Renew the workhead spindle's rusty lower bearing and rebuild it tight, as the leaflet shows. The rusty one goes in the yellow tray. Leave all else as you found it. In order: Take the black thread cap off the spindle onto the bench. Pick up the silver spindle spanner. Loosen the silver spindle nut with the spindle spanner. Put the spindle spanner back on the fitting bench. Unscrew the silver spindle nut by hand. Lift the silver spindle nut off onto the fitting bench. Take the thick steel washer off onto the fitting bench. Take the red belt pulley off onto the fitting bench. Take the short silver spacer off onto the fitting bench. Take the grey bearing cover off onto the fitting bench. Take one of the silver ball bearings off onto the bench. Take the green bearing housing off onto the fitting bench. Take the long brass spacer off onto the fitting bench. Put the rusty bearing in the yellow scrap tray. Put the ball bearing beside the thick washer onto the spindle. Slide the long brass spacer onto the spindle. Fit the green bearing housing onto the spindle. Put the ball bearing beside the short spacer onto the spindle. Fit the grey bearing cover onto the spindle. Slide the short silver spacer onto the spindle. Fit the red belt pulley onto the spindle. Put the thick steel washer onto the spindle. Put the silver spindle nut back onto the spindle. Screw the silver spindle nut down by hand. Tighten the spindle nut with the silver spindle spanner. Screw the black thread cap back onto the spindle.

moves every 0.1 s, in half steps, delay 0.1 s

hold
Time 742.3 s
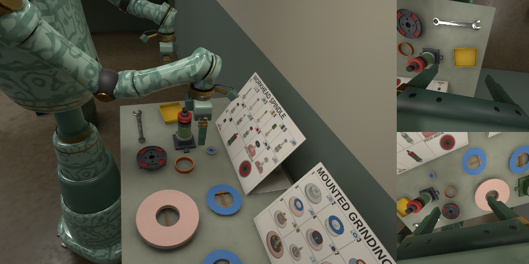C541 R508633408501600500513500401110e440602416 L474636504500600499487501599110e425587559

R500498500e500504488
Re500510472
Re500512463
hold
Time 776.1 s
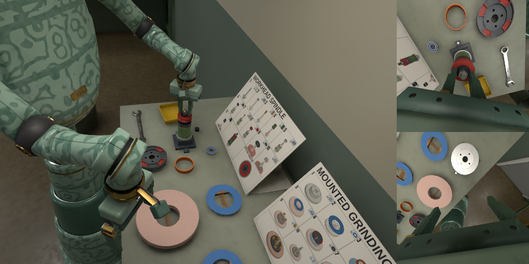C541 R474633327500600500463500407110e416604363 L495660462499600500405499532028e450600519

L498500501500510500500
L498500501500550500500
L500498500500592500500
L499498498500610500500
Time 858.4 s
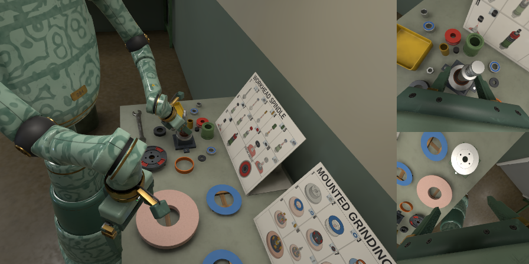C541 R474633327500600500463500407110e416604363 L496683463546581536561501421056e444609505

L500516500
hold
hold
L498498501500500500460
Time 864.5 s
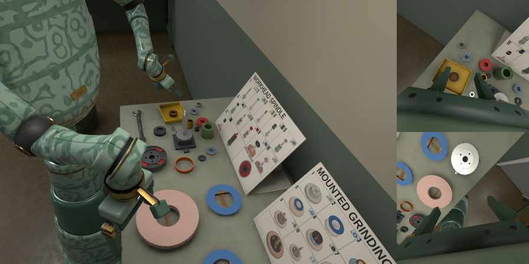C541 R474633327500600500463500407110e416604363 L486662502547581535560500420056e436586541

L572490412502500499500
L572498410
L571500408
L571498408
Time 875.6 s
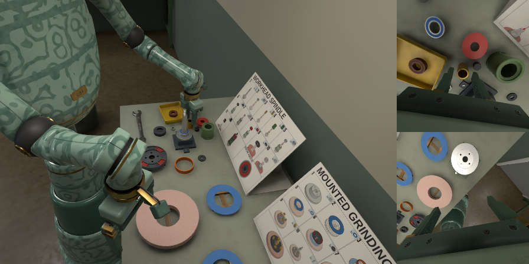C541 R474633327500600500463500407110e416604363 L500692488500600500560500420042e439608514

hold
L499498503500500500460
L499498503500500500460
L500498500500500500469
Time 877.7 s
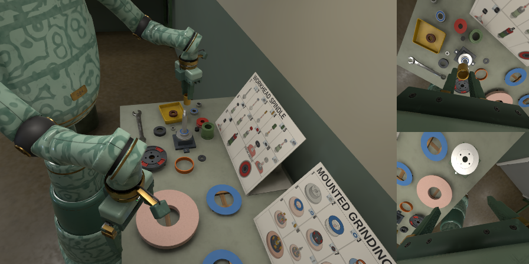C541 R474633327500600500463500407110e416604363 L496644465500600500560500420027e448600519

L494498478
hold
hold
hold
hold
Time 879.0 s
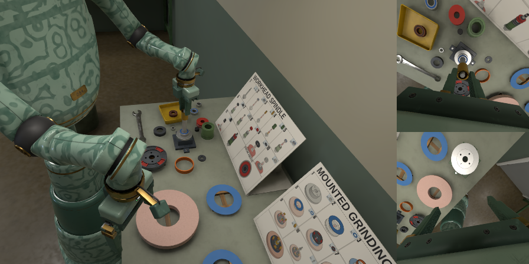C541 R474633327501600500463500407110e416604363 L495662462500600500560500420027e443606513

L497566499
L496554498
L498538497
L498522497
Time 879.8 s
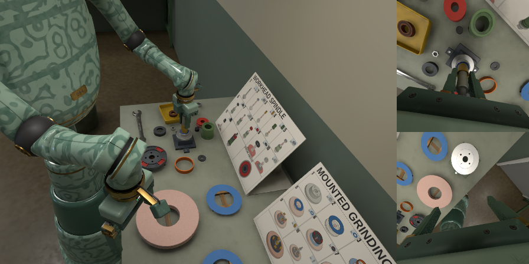C541 R474633328500600500463500407110e416604363 L495676462501600501561500421027e441609510

hold
hold
hold
L499494503
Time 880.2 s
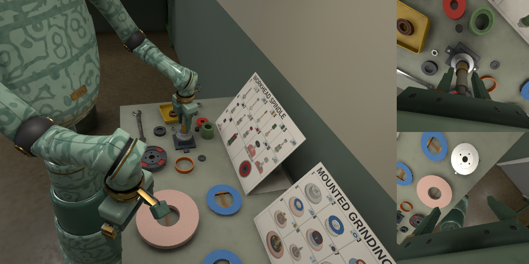C541 R474633327500600500463500407110e416604363 L495676461500600500561500421042e441609509

L499472503
L500450500e501496509
L499432498
L497424499
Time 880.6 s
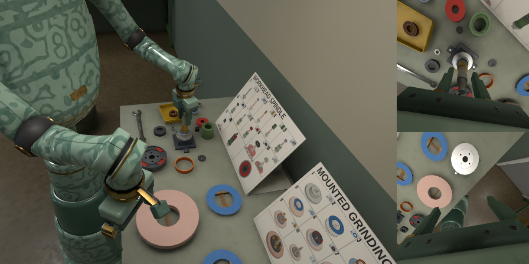C541 R474633327500600500463500407110e416604363 L495666462500600500561500421042e441608512

L501420502
L504422502500500500530
L519434510e530482508
L539450519501500502500e534482503
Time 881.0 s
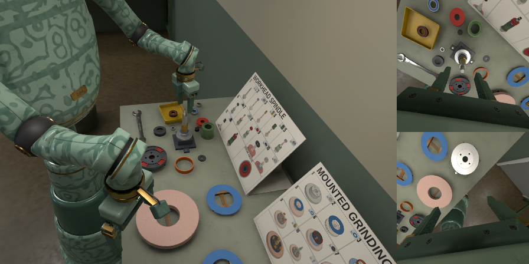C541 R474633327500600500463500407110e416604363 L496650463501600500561499421072e446604515

L565472532e537482497
L582496542
L580528542
L568558537
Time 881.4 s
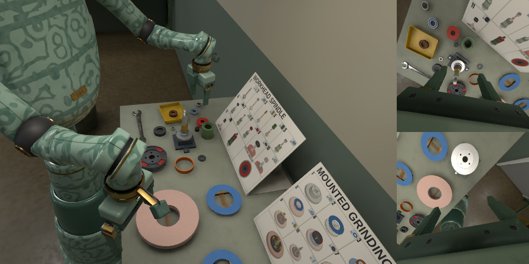C541 R474633327501600500463500407110e416604363 L512649471499600500561500421072e453601513

L547580526
L530592515
L517594509
L508588507
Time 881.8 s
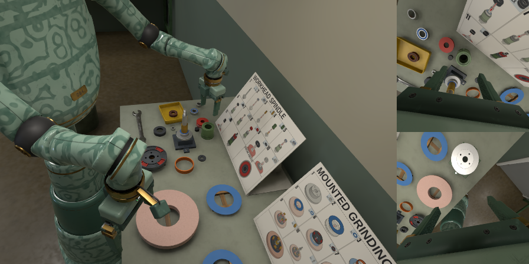C541 R474633327501600500463500407110e416604363 L520671475499600500561501421072e456603506

L504570502
L500548500
L498524501
hold
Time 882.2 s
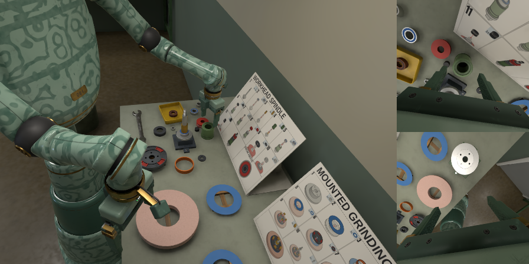C541 R474633327500600500463500407110e416604363 L521679475500600500561500421072e456604502

hold
hold
hold
L499520498
L499538498
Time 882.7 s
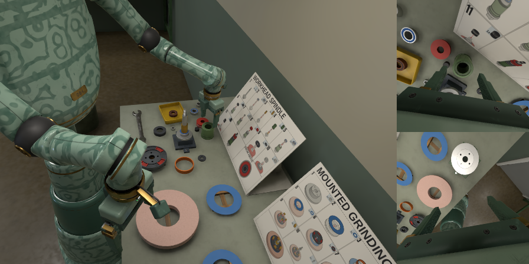C541 R474633327500600500463500407110e416604363 L521680475500600500561500421072e456604502

L500538500
L500530500
L498518501
L498504501
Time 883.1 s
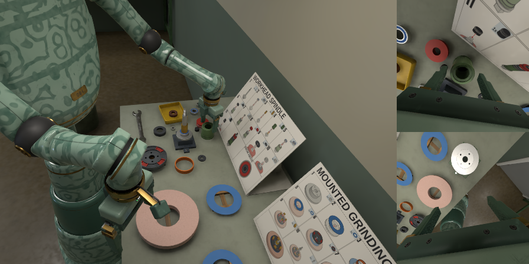C541 R474633327500600500463500407110e416604363 L520688475500600500561500421072e458604498

hold
hold
hold
L500500500500500500460
L500500500500500500460
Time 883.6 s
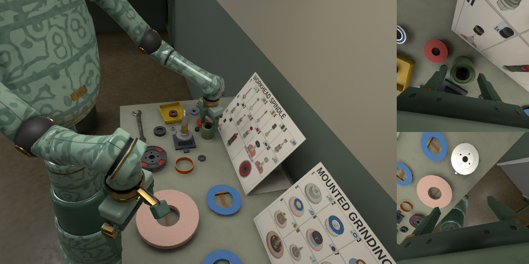C541 R474633327500600500463500407110e416604363 L520688475500600500561500421072e458604498

L500498500500500500460
L500498500500500500490
L500498500500500500490
L500498500500500500490
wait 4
L499472498
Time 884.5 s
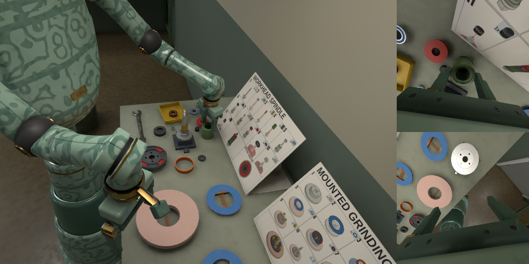C541 R474633327500600500463500407110e416604363 L520688475500600500561500421056e458604498

L499442498
L497416499
L495402499
L493394495e492492530
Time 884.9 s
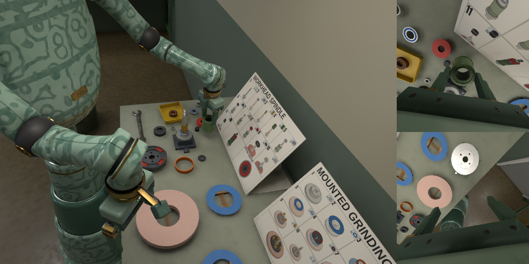C541 R474633327500600500463500407110e416604362 L520672475500600500561500421056e455603506

L489392493e496492525
L482394489
L472400484
L454414476
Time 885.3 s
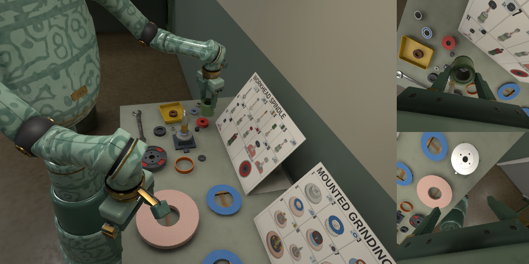C541 R474633327500600500463500407110e416604362 L516650473500600500561500421056e454601512

L437432467500502500500
L424462461
L423486459e481506511
L437496467e481508504
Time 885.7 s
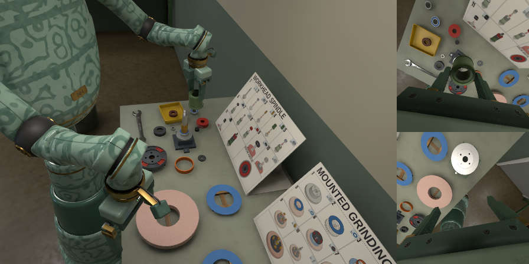C541 R474633327500600500463500407110e416604362 L501641465501600500560500420056e451600517

L456492477e489504502
L476492486e497502502
Le501500502
hold
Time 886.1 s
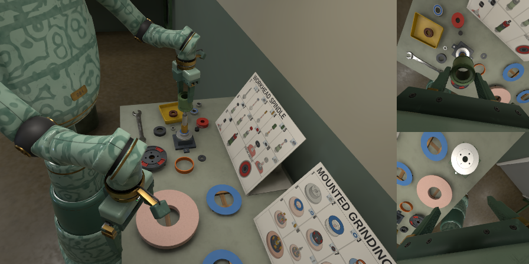C541 R474633327500600500463500407110e416604362 L495641462500600500560500420056e450601517

hold
hold
L496510500
L494528501
L496538500
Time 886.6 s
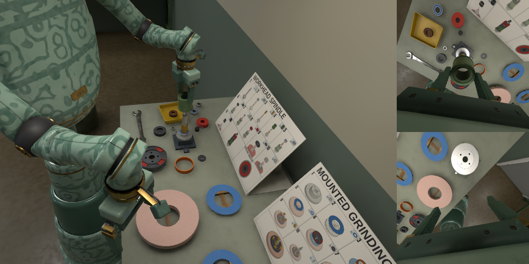C541 R474633327500600500463500407110e416604362 L494643462500600500560500420056e448603516

L498542501
L498544501
L499544498
L497554499
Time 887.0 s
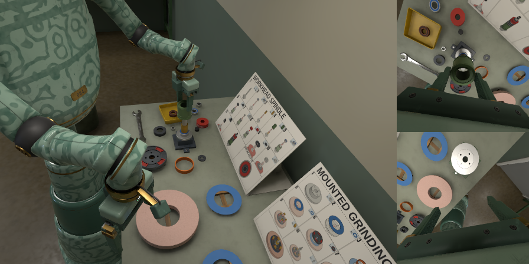C541 R474633327500600500463500407110e416604362 L494653462500600500560500420056e443606513

L498564501e478518483
L498564501
L497556499
L499540498
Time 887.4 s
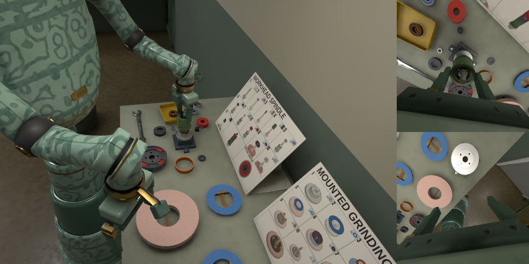C541 R474633327500600500463500407110e416604362 L494668462500600500560500420056e440609510

L498528501
L497520499
L499516498
hold
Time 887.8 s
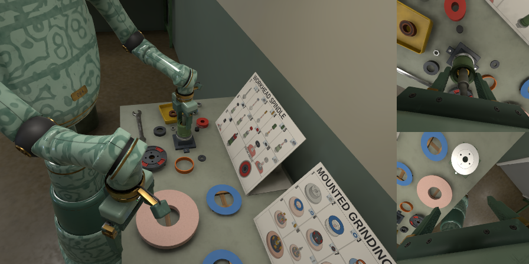C541 R474633327500600500463500407110e416604362 L494675462500600500560500420056e440610509

L496500498
hold
hold
L496502498498500501516
hold
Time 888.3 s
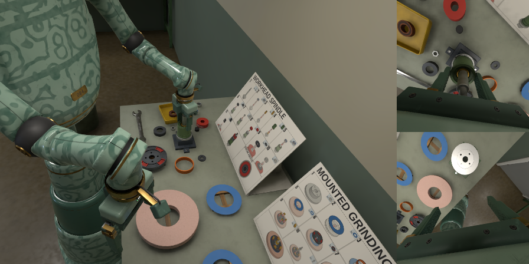C541 R474633327500600500463500407110e416604362 L495676462501600500560500420056e440610509

hold
hold
L500486500
L500460500
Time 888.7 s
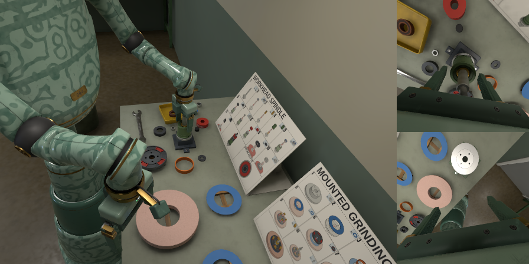C541 R474633327500600500463500407110e416604362 L494676462500600500560500420072e440610509

L498436501
L498424501e506492510
L499420498
L500418500
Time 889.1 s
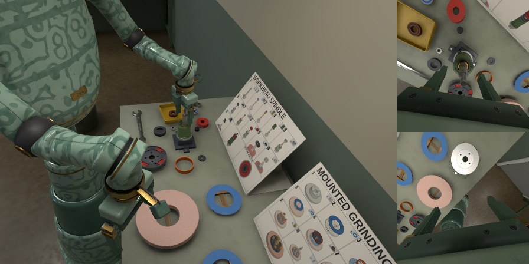C541 R474633327501600500463500407110e416604362 L494661462501600499560499420072e441608512

L504426514503500501484
L508442537
L512462565e498474545
L514484589e481476550
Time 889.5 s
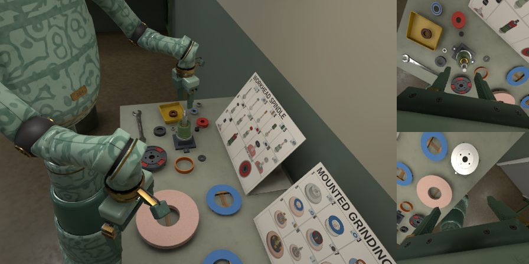C541 R474633327500600500463500407110e416604362 L495647467501600500560500420056e444602520

L518502603e474476552
L519510605e473478546
L520520602e471484533
L519534597500500500500e473492520
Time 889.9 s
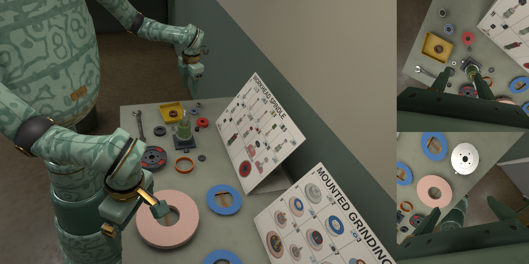C541 R474633327501600500463500407110e416604362 L500648490500600500561500420056e438598530

L517552589e477502509
L514568580e484510496
L512580565e491516484
L510592550e499520475
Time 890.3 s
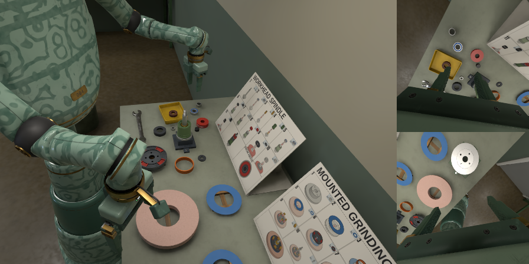C541 R474633327501600500463500407110e416604362 L503661509500600499561500420056e434599529

L506596534e505522469
L503596521
L502584511
L501562502
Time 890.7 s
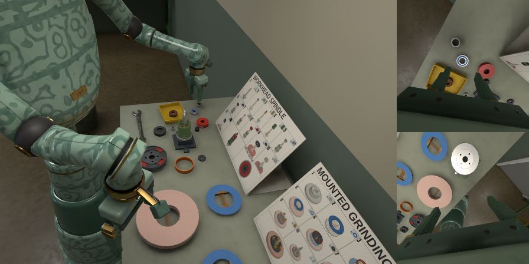C541 R474633327501600500463500407110e415604363 L504682516499600499561500420056e437603522

L501538497
hold
hold
L500500500
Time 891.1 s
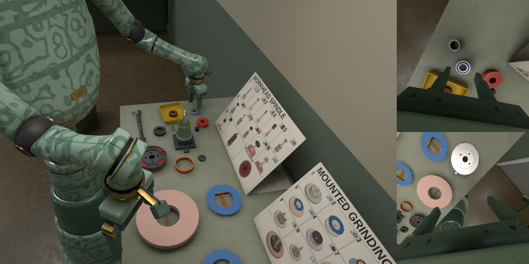C541 R474633327500600500463500407110e415604363 L505689516500600500560500420056e438604520

L500500500
hold
hold
L500516500
L500532500
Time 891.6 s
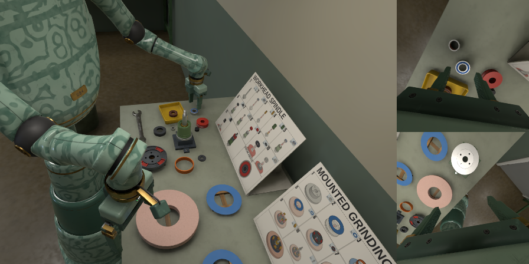C541 R474633327501600500463500407110e416604362 L505690516500600500560500420056e439605519

L500534500
L499530498500498500500
L497526499
L498520501500500500500
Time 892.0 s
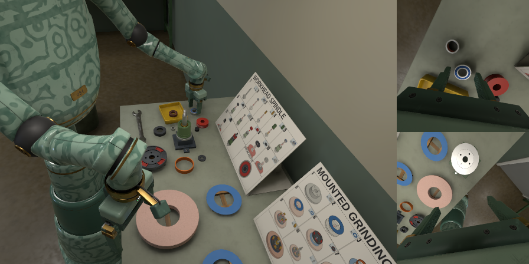C541 R474633327500600500463500407110e416604362 L505697516500600500561500421056e442606515

L498510501
L500502500
L500500500
L500500500500500500460
L500498500500500500460
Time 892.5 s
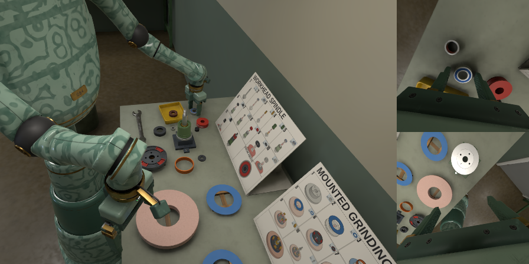C541 R474633327500600500463500407110e415604362 L504699516500600500561500421056e443606514

L499498498500500500460
L500500500500500500490
L498500501500500500490
L498498501500500500490
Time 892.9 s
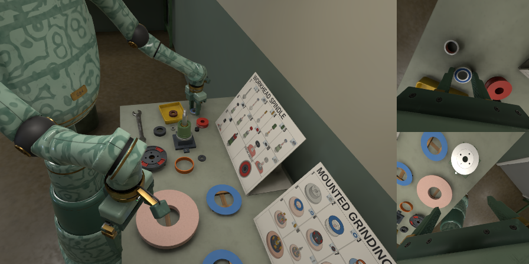C541 R474633327500600500463500407110e415604362 L504699516500600500561500421041e443606514

hold
hold
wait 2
L499470498
L501438497
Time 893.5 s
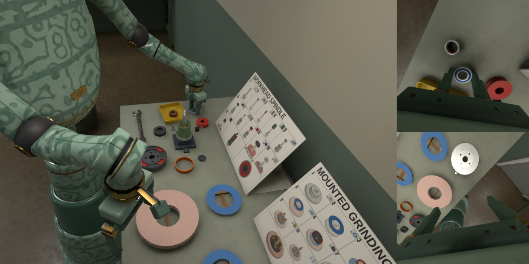C541 R474633327500600500463500407110e416604362 L504696515500600500561500421041e441605516

L499412494
L496398486e469488539
L493392476
L492394463
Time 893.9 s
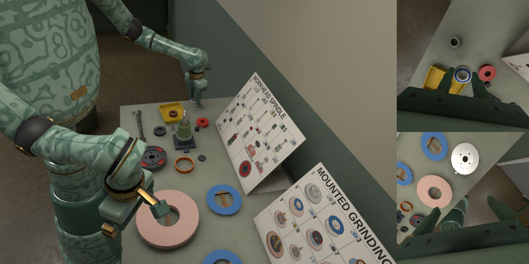C541 R474633327500600500463500407110e416604362 L504675513501600500561500421041e434603525

L490404446
L486414432
L482430418e512502493
L482446404e518510480
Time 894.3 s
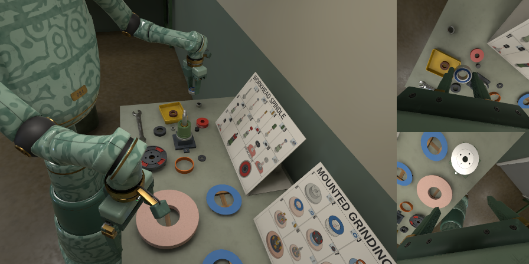C541 R474633327500600500463500407110e416604362 L501656498500600500561500421041e434601527

L481464395e524514470
L479478392e525518460
L479490392e525522451
L481496400e522524446
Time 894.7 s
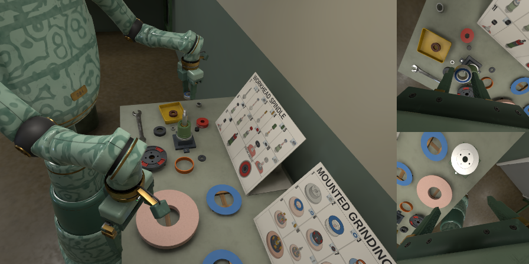C541 R474633327500600500463500407110e416604362 L497651475499600500561501421041e440604519

L486498420
L490498443499500498500
L493498472
L496498493
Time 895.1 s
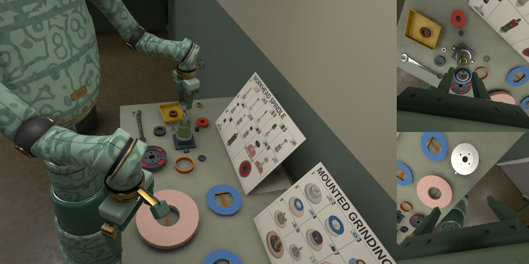C541 R474633327500600500463500407110e416604362 L495651462500600500561500421041e442607512

hold
hold
hold
hold
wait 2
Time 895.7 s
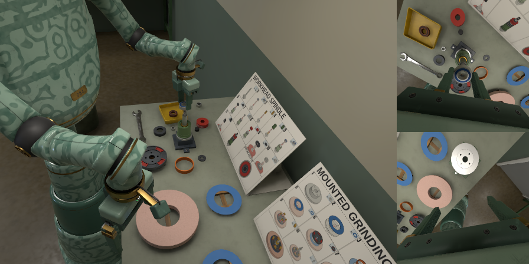C541 R474633327500600500463500407110e416604362 L494651462500600500561500421041e442607512

L498500501
hold
L500500500
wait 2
L500512500
L503528501
L501540502
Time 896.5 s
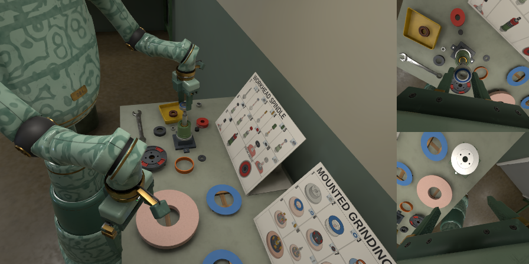C541 R474633327500600500463500407110e416604362 L495653462500600500561500421041e442608511

L498544501
L498544501e486510487
L500544500
L499546498
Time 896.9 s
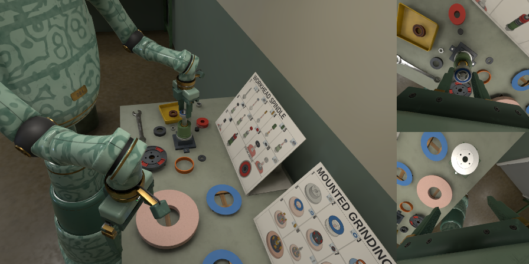C541 R474633327501600500463500407110e416604362 L495663462500600500561500421041e439610509

L499544498
L499534498
L499522498
L497510499
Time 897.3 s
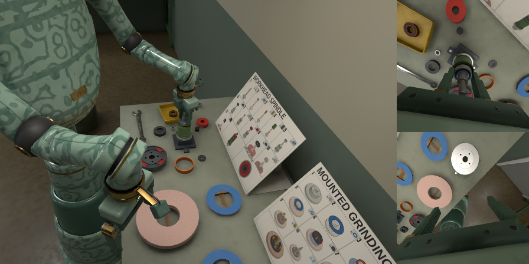C541 R474633327500600500463500407110e416604362 L495672462500600500561500421040e438611508

hold
hold
L499502498500500500516
hold
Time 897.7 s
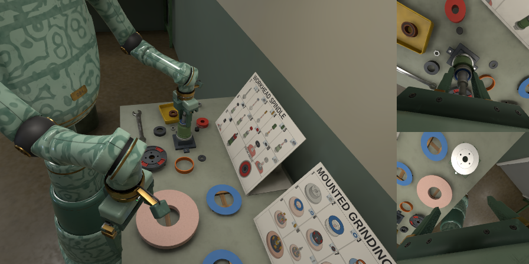C541 R474633327500600500463500407110e416604362 L495672462500600500561500421041e438611508

hold
hold
L498484501
L498458501
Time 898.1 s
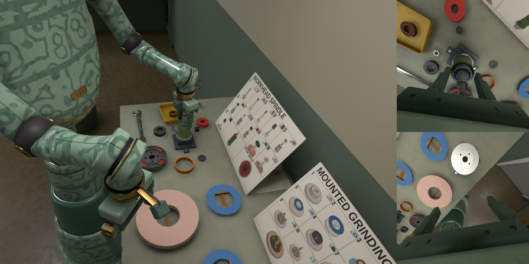C541 R474633327500600500463500407110e416604362 L495672462500600500561500421056e438611508

L500436500
L500424500e510494506
L498418501e513492506
L493420504
